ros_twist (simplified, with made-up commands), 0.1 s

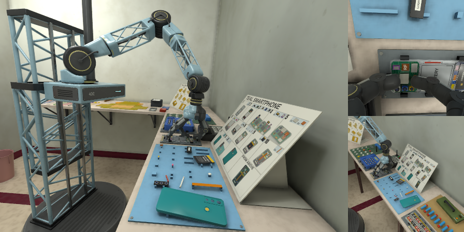R 629 119 19, -5 -1 -100, -98 -20 5, 17, tips 0 -22 158, 30 117 163, 0 18 160, -30 116 163. Camera 740 -684 314, -25 94 -22, 96 27 6

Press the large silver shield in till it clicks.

twist: {linear: {x: -0.060, y: 0.007, z: 0.010}, angular: {x: -0.06, y: 0.22, z: -0.01}}
gripper: {position: 0.016}
thumb: {thumb_x: 0.000, thumb_y: 0.000, thumb_z: 0.000}
index: {index_x: 0.000, index_y: 0.012, index_z: -0.010}
middle: {middle_x: 0.000, middle_y: 0.000, middle_z: 0.000}
ring: {ring_x: 0.000, ring_y: 0.000, ring_z: 0.000}
